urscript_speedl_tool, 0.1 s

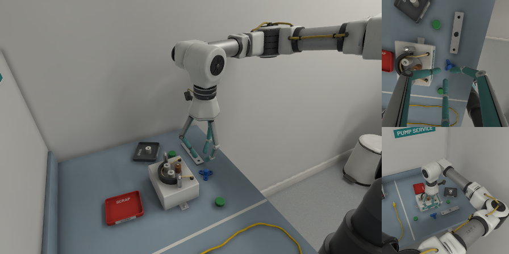R 35 453 520, 0 100 0, 100 0 7, 28, tips 0 -20 199, 18 10 199, -18 10 199. Base. Camera 550, 0 56 83, 100 0 0

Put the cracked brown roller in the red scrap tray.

speedl(in_tool([-0.049, -0.084, -0.047, -0.01, 0.00, 0.74]), a=5)
rq_move(214)
set_thumb([0.000, 0.000, 0.000])
set_index([0.000, 0.000, 0.000])
set_middle([0.000, 0.000, 0.000])
set_base([0.000, 0.000, 0.00])
